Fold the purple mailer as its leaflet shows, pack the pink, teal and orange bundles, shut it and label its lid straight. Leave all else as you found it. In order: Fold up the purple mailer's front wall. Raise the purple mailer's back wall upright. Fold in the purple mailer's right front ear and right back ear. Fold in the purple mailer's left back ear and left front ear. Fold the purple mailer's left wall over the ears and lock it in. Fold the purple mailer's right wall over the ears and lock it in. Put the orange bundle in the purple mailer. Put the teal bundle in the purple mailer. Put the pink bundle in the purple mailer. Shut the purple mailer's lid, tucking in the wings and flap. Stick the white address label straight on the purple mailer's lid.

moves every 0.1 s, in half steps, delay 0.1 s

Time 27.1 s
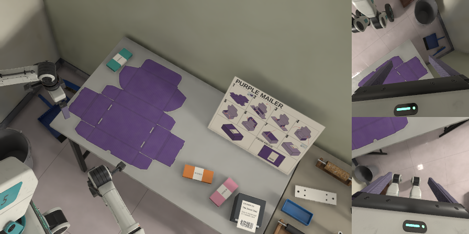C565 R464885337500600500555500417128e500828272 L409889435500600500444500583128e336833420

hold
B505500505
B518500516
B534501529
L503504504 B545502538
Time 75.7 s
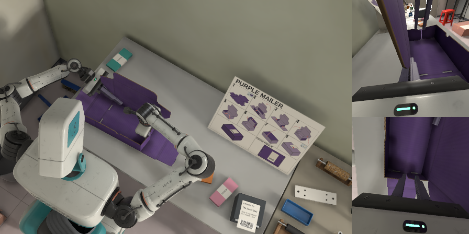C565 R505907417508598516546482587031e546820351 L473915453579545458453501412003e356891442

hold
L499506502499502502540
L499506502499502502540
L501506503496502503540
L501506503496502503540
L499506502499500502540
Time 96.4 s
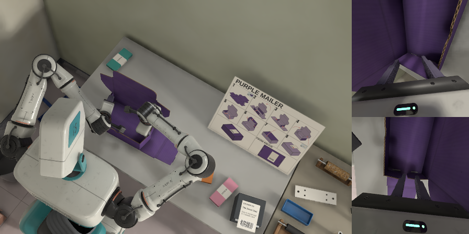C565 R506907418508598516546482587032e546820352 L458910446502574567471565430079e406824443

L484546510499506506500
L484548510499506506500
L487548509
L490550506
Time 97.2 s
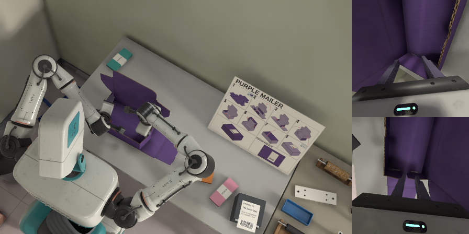C565 R506907418508598516546482587032e546821352 L458911446503573569471566431080e407825443

hold
hold
hold
hold
L500550500488508507500
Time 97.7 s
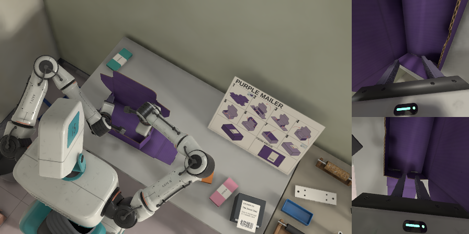C565 R506907418508598516546482587032e546821352 L458911446502572569471566431080e408825442

L498548499482506509500
L499546497477506511500
L499544497472506511500
L500544496470506512500
L500542496469506509500
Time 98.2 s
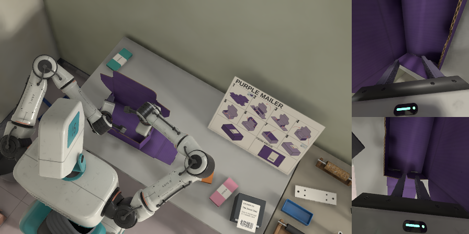C565 R506907418508598516546482587032e546821352 L458911446500575566470563429080e406825443

L501542498472506507500
L501544498477504507500
hold
hold
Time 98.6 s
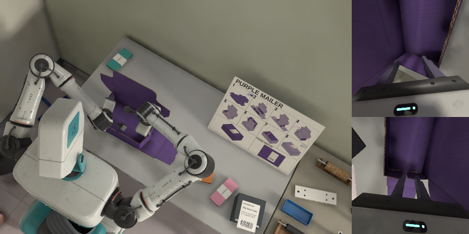C565 R506907418508598516546482587032e546821352 L458910445498578562468559425081e404825443

L503548499478502505500
L503550499
L503552499478500505500
L503554499476498504500
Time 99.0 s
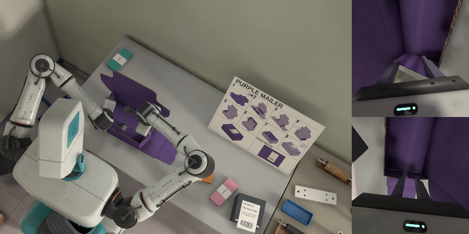C565 R506907418508598516546482587032e546821352 L458910445498578562469558425081e405825443

L503556499
L503558499473500505500
L503558499473500505500
hold
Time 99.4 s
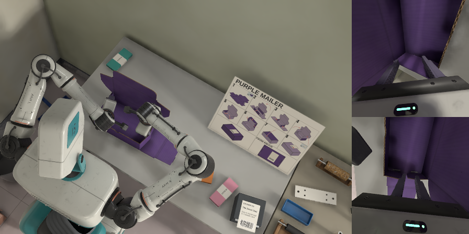C565 R506907418508598516546482587032e546821352 L458910445496578562470558424082e406825443

hold
R504506506499500502500
hold
hold
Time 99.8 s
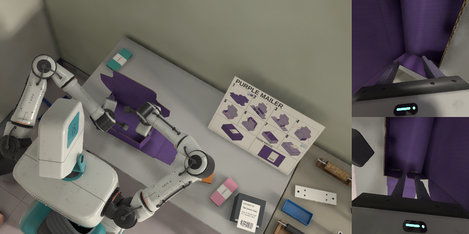C565 R506907418508598516546482587032e546821352 L458910445495578562471559424082e406825443

hold
R502504505
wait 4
R502514501497500501507 L501546498474506503500
R502520496 L501534498476508504500
R500518496 L501522498480508504500
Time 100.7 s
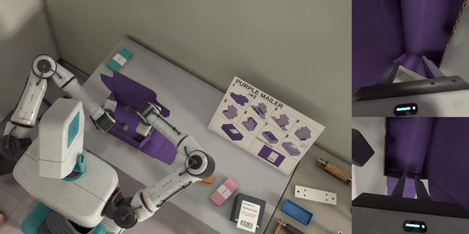C565 R506907418508598516546482587032e546821352 L458910445496578562471558424081e406825443

R499516493 L500514500484508501500
L500512500
hold
L500516500
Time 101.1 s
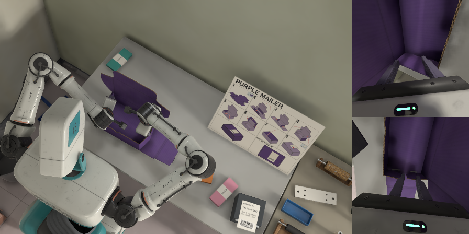C565 R506907418508598516546482587038e547821351 L458910445498581559467556424080e403824444

L500520500
L500524500490502502500
R498514495495500502500 L500532500
L500540500489500504500
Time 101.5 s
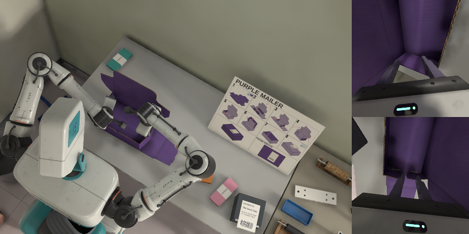C565 R506907418508598516546482587038e547821351 L458910445498581558467555423081e402824444

L500546500487500505500
L501550498483500503500
L501552498480500504500
L501554498
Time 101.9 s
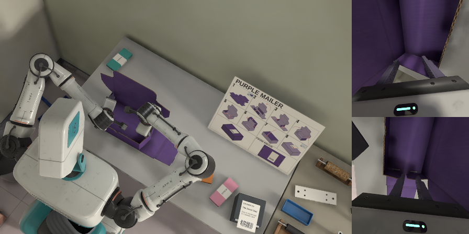C565 R506907418508598516546482587038e547821352 L458910445498579561468557424082e404825444

L501556498478500505500
L501556498476500504500
hold
hold
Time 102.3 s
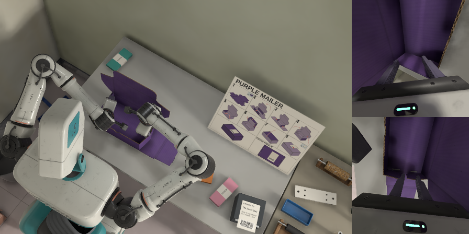C565 R506907418508598516546482587038e547821352 L458910445497579562469558425082e405825443

R496492494496500503500
R495472488497500507500
R485468481500500518500
R473480469503500530500
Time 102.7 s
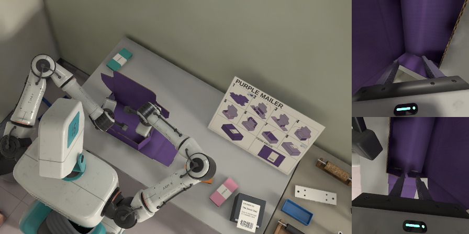C565 R505903415505599516547484587039e547820349 L458910445497578562469558425082e405825443

R463492457504500538500e544530428
R456502454504500542500e543540425
R458512462504498538500e534542439
R465524472501498530500e526542459
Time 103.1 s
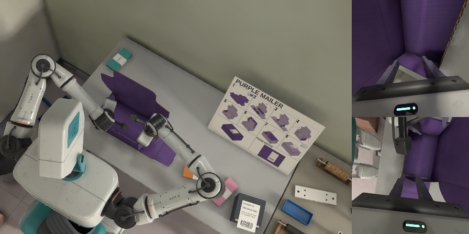C565 R496901405477595520549494587039e556827335 L458910445497578562469558425082e405825443

R470536488499500520500e516534486
R477546502498500513500e507524508
R480554508e502518523
R485554513e499512529
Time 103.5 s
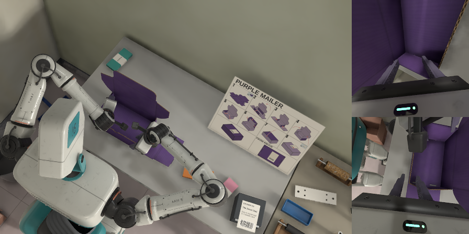C565 R489909402464591520549500587039e560834331 L458910445497578562469558425082e405825443

R491536509497500501500
hold
hold
R504502506
R504502506500500500461 L502552496
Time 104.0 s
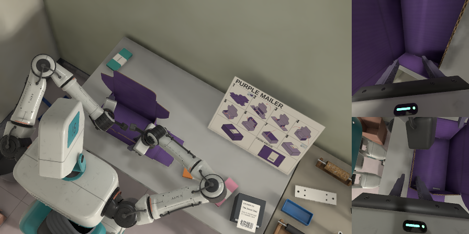C565 R487914402464591519549501587039e560836335 L458910445496578562469558425082e406825443

L499542497476506504500
L499532497479508503500
R501504503500500500500 L499520497481508502500
R499502502503500499500 L501512498484506501500
